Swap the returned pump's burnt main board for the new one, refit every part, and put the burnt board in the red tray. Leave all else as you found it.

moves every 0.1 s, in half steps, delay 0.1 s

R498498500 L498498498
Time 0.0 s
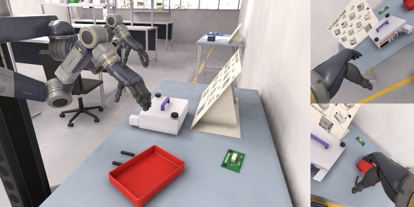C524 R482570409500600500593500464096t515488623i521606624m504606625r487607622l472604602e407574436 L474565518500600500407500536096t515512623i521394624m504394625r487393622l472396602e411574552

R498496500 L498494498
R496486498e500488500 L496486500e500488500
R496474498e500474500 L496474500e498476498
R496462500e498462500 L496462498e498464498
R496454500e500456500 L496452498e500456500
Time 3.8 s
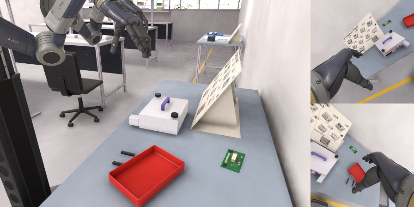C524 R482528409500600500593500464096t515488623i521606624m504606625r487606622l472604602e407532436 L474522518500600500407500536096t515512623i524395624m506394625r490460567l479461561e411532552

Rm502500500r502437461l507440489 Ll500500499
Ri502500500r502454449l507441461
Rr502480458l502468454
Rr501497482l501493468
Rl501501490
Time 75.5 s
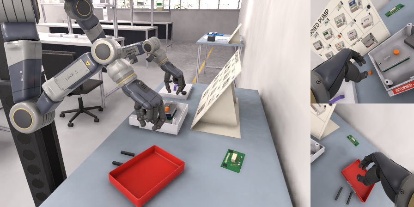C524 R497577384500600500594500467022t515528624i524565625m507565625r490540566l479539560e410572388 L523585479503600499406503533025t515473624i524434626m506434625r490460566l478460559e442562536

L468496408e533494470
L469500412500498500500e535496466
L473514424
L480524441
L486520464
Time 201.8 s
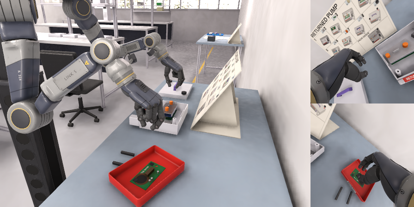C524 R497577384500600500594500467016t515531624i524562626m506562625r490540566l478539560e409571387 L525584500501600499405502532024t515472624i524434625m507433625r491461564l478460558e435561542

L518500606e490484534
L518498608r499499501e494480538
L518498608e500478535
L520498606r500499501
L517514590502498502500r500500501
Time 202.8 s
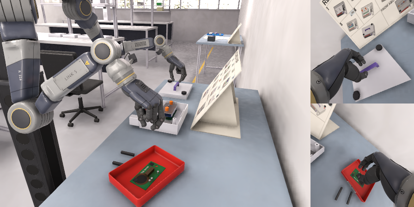C524 R497577384500600500594500467016t515531624i524562626m506562625r490540566l478539560e409572387 L533593539500600500405500531025t515473624i524433625m507433625r490460566l478460559e433556551

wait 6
L497498496
hold
hold
hold
L498508500
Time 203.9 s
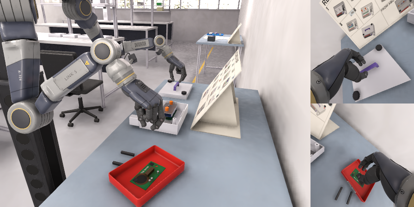C524 R497577384500600500594500467016t515531624i524562626m506562625r490540566l478539560e409572387 L533593539500600500405500531025t515473624i524433625m507433625r490460566l478460559e433557551

L498518498
L498524498500502500500
L498524498t500496500i500503500m500504500
L498520498m500505500
L498514498t500496500i500503500m500505500
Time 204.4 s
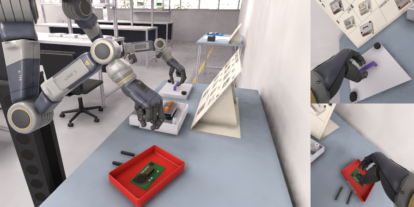C524 R497577384500600500594500467016t515531624i524562626m506562625r490540566l478539560e409572387 L533598539500600500405500532022t515472624i524435625m507435625r490460566l478460559e432558550

Lt500496500i500503500m500505500
Lt500496500i500503500m500505500
Lt500496500i500504500m500505500
L498498500t500496500i500504500m500501499
Lt500501500i500504500
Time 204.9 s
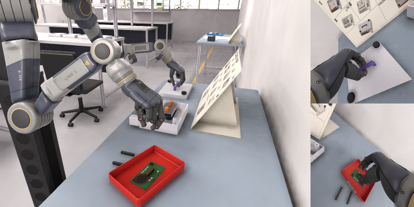C524 R497577384500600500594500467016t515531624i524562626m506562625r490540566l478539560e409572387 L533599539500600500405500532012t515467625i524439625m507441626r490460566l478460559e432558549

Lt500499499i500500501m500502499
Lt500493498i499501499m499506498r500500499
Lt501486496i499504498m499508498r500500497l501500498
Lt501483495i499507497m499509497
Lr500500497l501500497
Lm500509496r500500497
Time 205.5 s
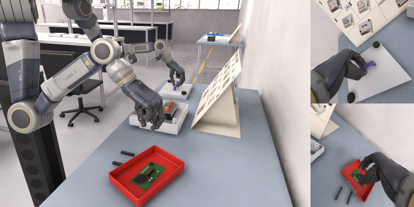C524 R497577384500600500594500467016t515531624i524562626m506562625r490540566l478539560e409572387 L533599539500600500405500532009t515465624i524441625m506441626r490460563l479460557e432558549

Ll501500498
Lr500500497l500500498
hold
Lr500499497l500500498
L498492498
L498456498r500499498l500499498e507486515
L498416498e513476526
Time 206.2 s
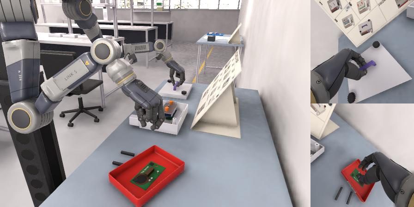C524 R497577384500600500594500467016t515531624i524562626m506562625r490540566l478539560e409571387 L533596539500600500405500532009t515466624i524441625m507442626r490459558l479460553e432557551

L496398490r500499498l500499498e517474526
L492404475e519476519
L487430445498500500500e515488508
L480456420r499499499l500499499e511502494
L476480405e509510482
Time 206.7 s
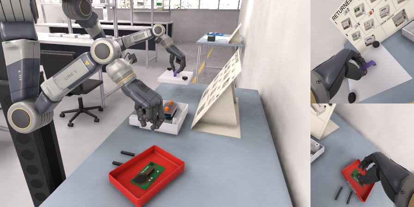C524 R497577384500600500594500467016t515531624i524562626m506562625r490540566l478539560e409572387 L530575528500600499405500531009t515466624i524441625m507442626r490458556l478459551e436554554

L475492401
R498500498 L475498401500502500500
L475498401
L475498403
L475498403e526504475
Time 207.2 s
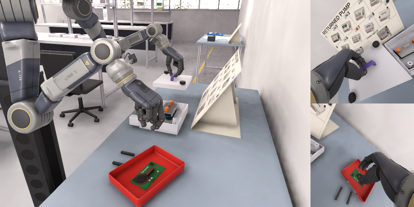C524 R497577384500600500594500467016t515531624i524562626m506562625r490540566l478539560e409571387 L524575501500600500405500532009t515466624i524441625m507442626r490458556l478458551e439557546

L475498401e531500477
L475496403
L475496403500502500500
L475498403
L475498403
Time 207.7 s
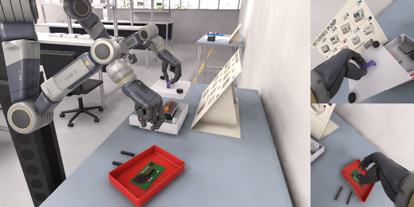C524 R497577384500600500594500467016t515531624i524562626m506562625r490540566l478539560e409572387 L518575475500600500406500533009t515466624i524441625m507442626r490458556l478458551e448558538

L475498403e546488458
L476498407e546484458
L477498415
L485496446
L492496479
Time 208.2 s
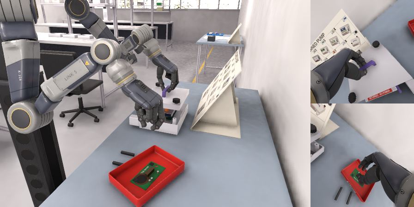C524 R497577384500600500594500467016t515531624i524562626m506562625r490540566l478539560e409571387 L512575452500600500406500533009t515466624i524441625m507442626r490458556l478458551e458555526

hold
L498498502
hold
hold
hold
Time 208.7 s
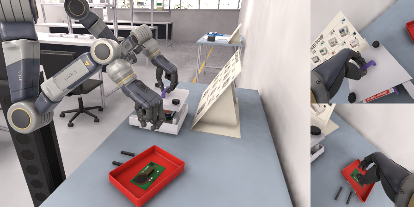C524 R497577384500600500594500467016t515531624i524562626m506562625r490540566l478539560e409571387 L512575451500600500406500533009t515466624i524441625m507442626r490458556l478458551e458555526

hold
hold
hold
hold
L496498503
L497498505
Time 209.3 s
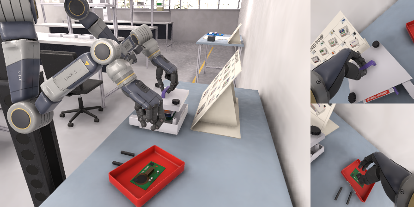C524 R497577384500600500594500467016t515531624i524562626m506562625r490540566l478539560e409571387 L512575451500600500406500533009t515466624i524441625m507442626r490458556l478458551e458555526

hold
hold
hold
L498522498504502499500
L497546496508504497500
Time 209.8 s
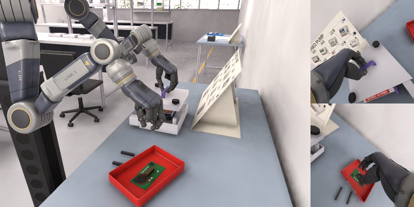C524 R497577384500600500594500467016t515531624i524562626m506562625r490540566l478539560e409571387 L512576452500600501406500533009t515466624i524441625m507442626r490458556l478458551e457556526

L498546498
L498530500
L498518500
L498508500
L498502500
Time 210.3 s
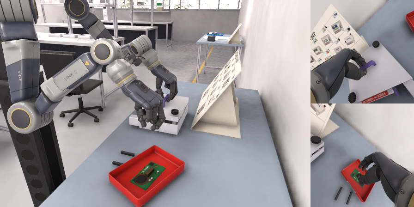C524 R497577384500600500594500467016t515531624i524562626m506562625r490540566l478539560e409571387 L512585451501600503406500535009t515466624i524441625m507442626r490458556l478458551e454558526

L498500502502500500500
hold
hold
hold
hold
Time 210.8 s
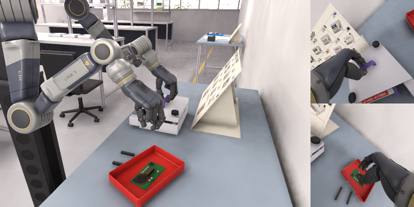C524 R497577384500600500594500467016t515531624i524562626m506562625r490540566l478539560e409571387 L513585451501600504406500535009t515466624i524441625m507442626r490458556l478458551e454558526

hold
hold
hold
L496500499
hold
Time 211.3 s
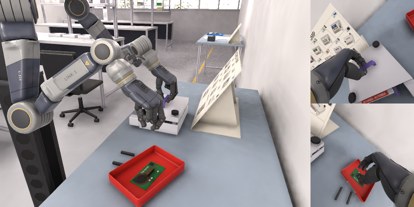C524 R497577384500600500594500467016t515531624i524562626m506562625r490540566l478539560e409571387 L512585451501600504406500535009t515466624i524441625m507442626r490458556l478458551e454558526

L496500499
L498500500
L498502500
L498504500
hold
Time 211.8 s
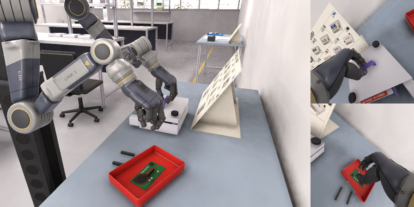C524 R497577384500600500594500467016t515531624i524562626m506562625r490540566l478539560e409571387 L512586451501600504406500535009t515466624i524441625m507442626r490458556l478458551e453559526

hold
hold
hold
hold
L498500500
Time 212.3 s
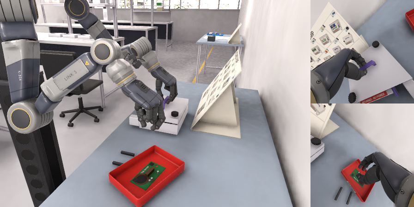C524 R497577384500600500594500467016t515531624i524562626m506562625r490540566l478539560e409571387 L512586451501600504406500535009t515466624i524441625m507442626r490458556l478458551e453559526

L498502500502500498500
hold
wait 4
L498498500
L498500500
L498502500e505496503
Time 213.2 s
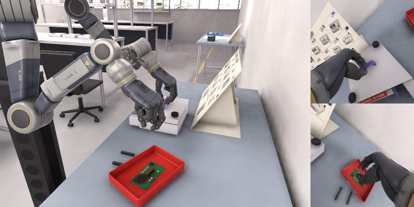C524 R497577384500600500594500467016t515531624i524562626m506562625r490540566l478539560e409571387 L512587451502600505406500535009t515466624i524441625m507442626r490458556l478458551e453559526

L498504500
hold
hold
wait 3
R498500500500458500500t500492500i500508500m500509501 L498500500t501492497i499503499m499504498
R498500500500414500500t500490500i500510500m500510501 L498498500t500501500i500501500m500501500
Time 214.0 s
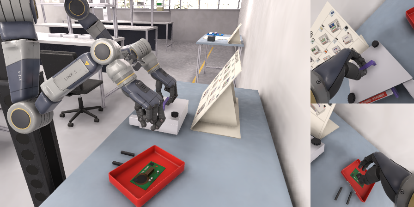C524 R497577384500600500596500471016t515531624i524562626m506562625r490540566l478539560e408571386 L512588451502600505406500535009t515466624i524441625m507442626r490458556l478458551e453559526

R498498498500398500500m500509500 L498484500t500502500i500498500m500498500
R498498500500396498500e517474422 L497472505500498500500t500501500i500499500m500499500
R498498500500394498500 L490474534498484500500t500501500i500498500m500498500
R498498500502394500500 L479484566496470501500t500505500i500494500m500493500r500501502l500501501
R496496503502396500500 L475490581496464501500t500511500i500488500m500487499r500501504l501502503
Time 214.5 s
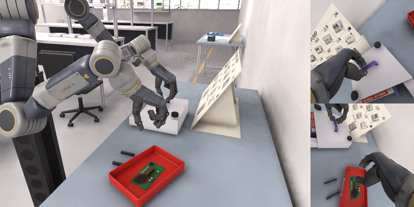C524 R497577384500600499579501561036t514521624i524572626m506572625r490540566l478539560e414564368 L511583455502600504404501527014t515468624i524439625m507440626r490458556l478458551e450561528

R496496503502396500500 L474492584496462501500i500490500r500502507l501502506e448520519
R498496502500396500500 L476492583496462503500r500501506l500500504
R503498508500402500500e575432453 L477492577496458503500m500498500l500500502
R523504541502424500500e578438472 L484496547498442502500r500499503l500500502
R541508576500450500500e584456504 L493500517500426500500r500500502
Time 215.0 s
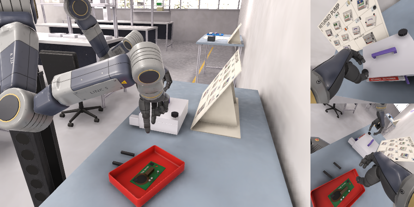C524 R498577385500600500498500600036t514521624i524572626m506572625r490540566l478539560e432548354 L505581476500600499401500489036t515478624i524428625m507427625r490460563l478460556e438566529

R551510595500462500500e588468530 L498500502502418500500r500500502
R553510598500462498500 L500500502502424500500l501500501
R551508599500462498500 L498498500502452500500r500500501l501500501
R549508597500464498500 L496498501500480500500
R547508596500464498500 L496498503500494500500l500501501
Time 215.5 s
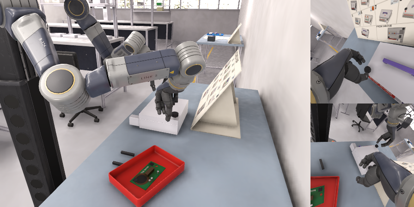C524 R512580411500600500460500592036t514521624i524572626m506572625r490540566l478539560e457538367 L505581476500600500424500436036t515479624i524428625m507427625r490460566l479460558e448564520

R543508588502468500500
R528504556502480500500
R510500521500492498500
hold
hold
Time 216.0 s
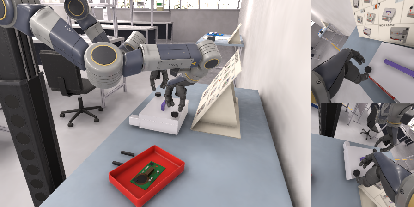C524 R520581426500600500443500582036t514521624i524572626m506572625r490540566l478539560e467532380 L505581477500600500424500434036t515479624i524428625m507427625r490460566l478461559e448563520

R496500499
hold
hold
hold
hold
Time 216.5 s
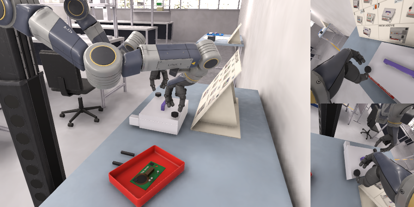C524 R520582426500600500443500582036t514521624i524572626m506572625r490540566l478539560e467532380 L505581477500600500424500435036t515479624i524428625m507427625r490460566l478461559e448563520

hold
hold
L498500500
R496498503
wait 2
R498498500
hold
R498500500 L498500500
R496512501 L498512502
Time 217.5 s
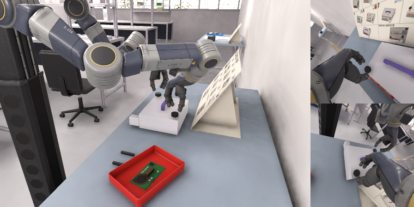C524 R520581426500600500443500582036t514521624i524572626m506572625r490540566l478539560e467532380 L505581477500600500424500435036t515479624i524428625m507427625r490460566l478461559e448563520

R496522501500498500500 L498524502
R496524501 L498524502
R498520500 L498520500
R498518500 L498518500
R498516500t501506500i500495500m500496500 L498516500t500496500i500503500m500504500
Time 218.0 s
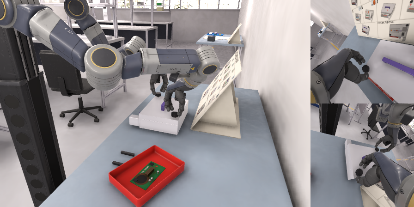C524 R520587426500600500442500582036t514521624i524572626m506572625r490540566l478539560e467534381 L505587477500600500424500435036t515479624i524428625m507427625r490460566l478461559e444565520

R498510500i500494500m500489500 L498512500t500489500i500510500m500511500
R498504500t500506500i500494500e504494501 L498506500500500500500t500493499i500502500m499503499r500500499
Rt500505500i500494500m500495500e504492499 Lt500498500i500501500m500502500r501500500
R498498500t500504500i500494500m500501500 Lt499500500i500502500m499500500
Rt500505499i500497499m500496499 Lt501489497i499507499m500507499r500500499l501500499
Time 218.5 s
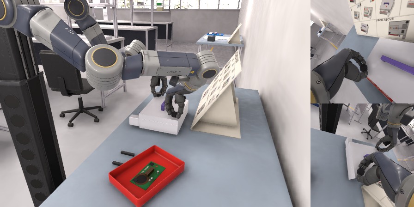C524 R520589426500600500442500582022t515527625i524565626m506565626r490540566l478539560e467534381 L505589477500600500424500435025t515473624i524432625m506433625r490460566l478461559e443566520

Rt501514495i499494497m500491496r500501498l501501498 Lt502478493i498512497m499512496r499500497l501500497
Rt502519493i499492496m500488495r500500497 Lt503472490i498512496m500513495
R496500501500526500500t502518494l501501497 L498498502500524500500r500500497e489502518
R496498501500570500500t502519495i499491498m499488496r500500497l501500497 L498498502500570500500i499512496m500512495r500500497l501499497
R496498499500600500500i498492498r500500497 L498498502500600500500e426514551
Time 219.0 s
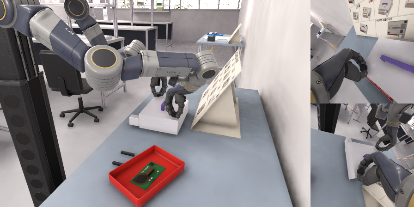C524 R520590426500600500455500589019t515529624i524562624m507563625r490540563l479540557e462539376 L505589477500600500416500446018t516470624i523437624m506437624r490460562l479461556e438567524

R496498499500610500500t502521493i498491497m499487495l500500498 L498498500500610500500r500500497
R498500500500612500500t503524491i498489496m500486494r500500497l500500498 L498498500498612500500t501473490r500499497l500500498e451496557
R498500500500612500500t503526490i498487496m500484493l500500498 L500498500498614498500
R498500500500610500500r500501497l500501498 L500498500498612498500
R498498500500608500500l500501498 L498500500498610498500i497511497r500499498l500499498
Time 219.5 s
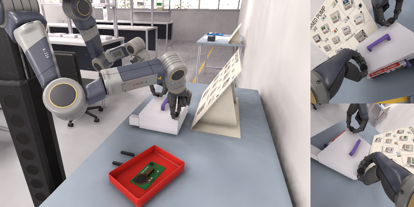C524 R520589426500600500553500585018t515530624i524563625m506564625r491540559l479540554e439556370 L505589477499600501410499544018t516470624i524438624m506437624r490459558l479460553e430564541

R498500500500608500500 L498500500498608500500
R498500498498610498500t503525490r499501499l500501498 L498500500498610500500
R498498498498612500500e500520551 L500500500498612500500t501474490i498512496r499499499l500499499
R498500498498612500500t503523491i498489496m500485493r499501499 L500498500498612500500
R498500498498612500500 L500498498498612500500
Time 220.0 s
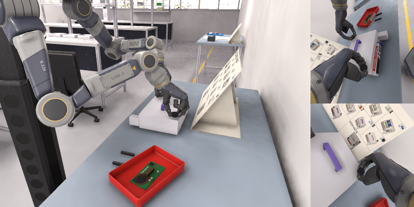C524 R520589426500600501600500499018t515530624i524563625m506563625r490542557l478541551e435564383 L505589477500600501491499600018t516469624i523437625m506436625r490458556l478459551e450547551

R498498498498612500500e566480554 L500498498498612500500
R498498498498612500500 L500498498498614500500
R498498498498612500500t502526490i497488496m498485493r500501499 L498498498500614500500e587444428
R496498499500590500500t501515496i498493498m499492497 L497496496500590500500t499486496i499507498m500507498
R496498499500544500500t500502500i500499500m500499500r500499500 Lt500499500i500501500m500501500
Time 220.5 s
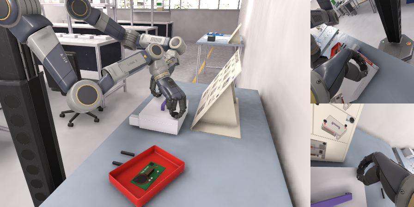C524 R520589426500600500551500414018t516530624i524562625m506563625r490542556l478541551e451558399 L505589477500600500581500559018t516469624i523437625m506436625r490458556l478458551e472534537

R496498499500488500500t500499500i501502500m501502500r500499500 L498498498500488500500t500501500i500499500m500499500
R496498499500436500500t500498500i501503500m501503500 L496498499500438500500t500503500i500498500m500498500e464524541
R496500499500406500500t500497500i500504500m501504500e449526436 L498500498500406500500t500503500i500496500m500497500
R498500498500392500500t500497500i500504500m500504500 L498500498500392500500t500503500m500496500
R498500500500388500500m500503500 L498498498500388500500m500498500
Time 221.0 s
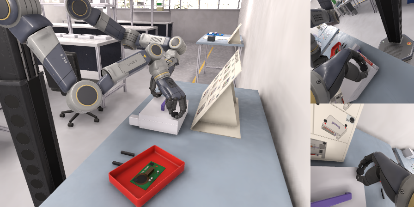C524 R520589426500600500580500440025t516526624i525566625m507567625r490541556l478541551e441562388 L505590477500600500551500586025t516473624i524433625m506433625r490458556l478458551e460541547

R498498500500388500500t499499500r500499502l501498502e444512447 L498498500500388500500r500501502l500501501e409550540
R498498500502388498500i499501500r500499506l500498505 L496500501500390500500t499501500r500502506l501502505
R498498498502388498500m499501500r500499505l500499504 L496500499500390500500t499501500i500499500m500499500l500501504
R498498498502388500500l500499503e514470439 L497498496500390500500l501502504
R500498498502388500500r500500502l500501503 L499498496500388500500r500500502l500501504
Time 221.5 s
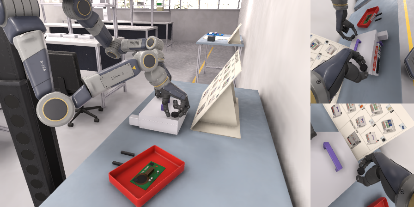C524 R519590426500600499592501539030t516525624i524569625m507569625r490540561l478540555e434561374 L505590477499600500451500587029t516475624i524431626m506431625r490460561l478460555e437556551

R502498498502388500500r500500502 L500498498502388500500r500500502l501501504
R500498498502388502500r500500502l500501503 L498498500502388500500l500499503
R500496500502388502500r500500502 L498500500502388500500r500500502l501500502
R500496502502388500500r500500502 L496502501502388502500r500500502
R500496502502388500500t499505500i500495500m500495500r500500502l501499501 L496504503502388502500t500495500i500506500m500505500r500500502e561498439
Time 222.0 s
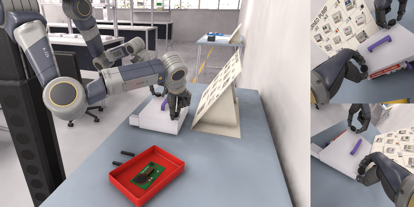C524 R520590426500600499512501599030t516525624i524569625m506570625r490540564l478540559e453545370 L505589477500600499400500502030t515475624i524431626m506431625r490460564l479461559e431568530

R500496502502388502500r500500502 L496504503504388501500
R499494504502410502500t500505500m500495500 L496500501504408499500i500506500m500505500
R496496503502454500500t500505500i500496500m500500499 L496500499502452500500t500499500i500501500m500501500
Rt501509497i499496499m500496498r500500499l500500499 Lt501492498i499503499m500503499r500500499l500500499
R496498501t501520493i499492497m500491496r500500497l500500497 Lt502481494i499508497m499508496r500500497l500500498
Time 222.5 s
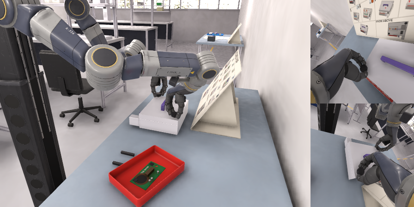C524 R520589426500600501442499582022t515528625i524564626m506566625r490540566l479539559e467534381 L505589477501600499425500434023t515473625i524436626m506435625r490460566l479461560e443566520

R498498500498522500500t502528489i498488495m500487495 L496500501502522502500t503472489i498513495m499512494l501500497e494500515
R498498500498564500500r500500497 L498500502502566502500m499513494r500500497
R496498501500598498500i498488496m499487495r500500497l501501498e424560434 L496498503500598502500t502474490i498513496m500513495r500500497l501499497e430514553
R496498501500610498500t503526490l501501498 L496498503500610500500e428508555
R498500500500612500500r500500497l501501498 L498498502500612500500r500500497l500500498
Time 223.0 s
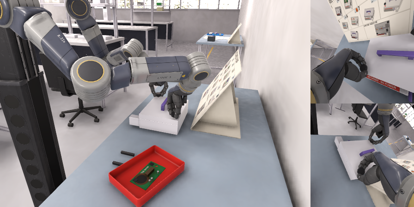C524 R520590426500600499491501600018t514531624i524563625m506565625r490540562l479540556e453545370 L505589477499600500402499481018t516470624i524438625m506436624r490460561l479461556e431568530

R500500500500612500500r500500497l500500498 L498498502498614500500t500474490r500499497l500500498e484478572
R500498500500612500500 L500500502498612498500
R500498500500610500500r500501497l500500498 L498500502498610498500r500499498l500499498
R500498500500608500500 L498500502500608500500
R500498498500606500500 L500500502500608502500r500499498l500499498
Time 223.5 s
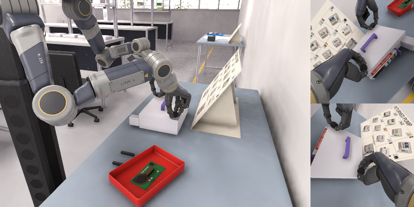C524 R520590426500600500581500559018t515531624i524563625m506564625r490540558l479540553e435560372 L504589477500600500433500574018t516470624i524438625m506436625r490459558l479460553e436557550

R500498498500606498500r500501499l500501499 L500500502498608500500
R500498498498610500500 L500498502498610500500
R499498496498612500500e546496553 L500498500498612500500
R499498496498612500500i498487496r499501499l500501499 L502498500498612500500r500498499l500499499
R499498496498612500500 L500498498500612500500
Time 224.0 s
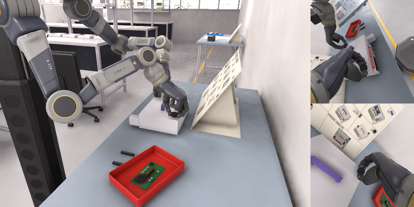C524 R520590427500600500593500462018t515531624i524563625m506564625r490542557l478541552e441562387 L505590477500600500528500596018t516470624i524438625m506436625r490458556l478459552e459542548

R497498496500612500500e573466569 L500498498500612500500e589442428
R497496496500598498500 L500496498500600500500
R495496497498556500500 L499496496500558500500
R495496497500518500500 Lt500475491i497513495
hold
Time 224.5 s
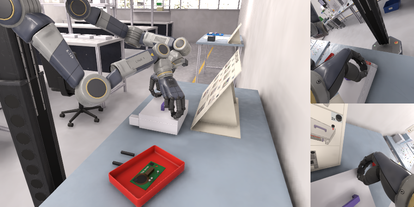C524 R520590426500600500540500408018t515531624i524562625m506564625r490542556l478542551e452556400 L505590477500600500587500549018t516470624i524438625m506436625r490457556l478458551e473533536

R496496499500500500500
hold
hold
R498498498500496500500t502517495i498492498m500491497r500501500 L496498499500498500500t500483495i499508498m500508497
R498498498500486500500t500504499i500498499m500498499r500501500 L496498499500488500500t500496499i500502499m500502499
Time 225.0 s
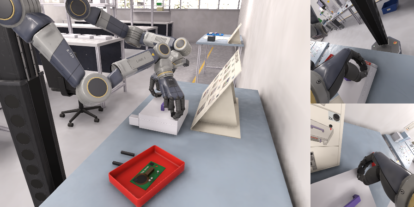C524 R520590426500600500539500408018t515531624i524562625m506564625r490542556l478542551e452556399 L505589477500600500587500549018t515470624i523438625m506437625r490457556l478458551e473533536

R498498498502452500500t500499500i500501500m500501500r500499500 L496498499500454500500t500501500i500499500m500499500
R498500498502416500500t500498500i500502500m500503500r500499500e453526441 L498500498500416500500t500502500i500497500m500498500e447534556
R496498499500396500500t500497500i500504500m500504500 L498500498500396500500t500503500i499496500m500496500
R496500499500390500500t499497500i500505500m500504500 L498498500500390500500t501503500i500496500m500496500
R498500500500388500500i500503500m500502500e441516441 L498498500500388500500i500497500e411548548
